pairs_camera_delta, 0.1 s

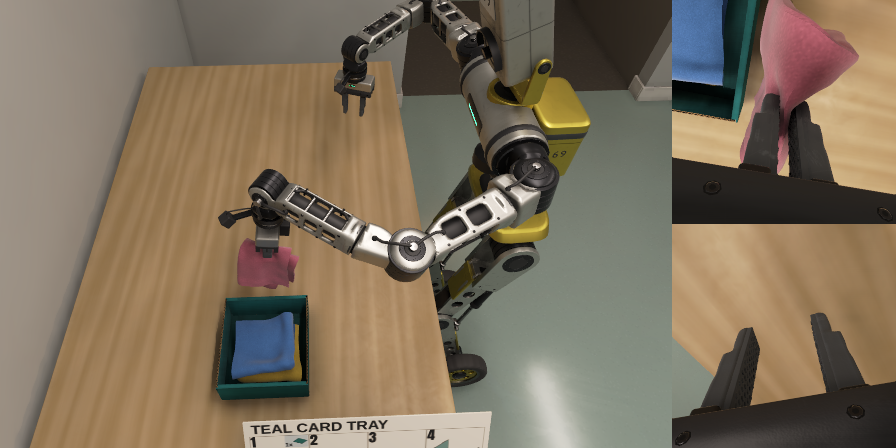R 54 -350 1533, 1 61 79, -96 -23 19, 40. L -153 57 1116, -12 59 80, -4 -81 59, 9. Base. Camera 1128, 0 -61 -79

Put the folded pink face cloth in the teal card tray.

R: position x=+0 y=+0 z=+0 | L: position x=-4 y=+1 z=+12 rotation rx=+2.9 ry=-0.3 rz=+0.9 grip=-4 | base forward=+0 left=+0 turn_left=+0.0
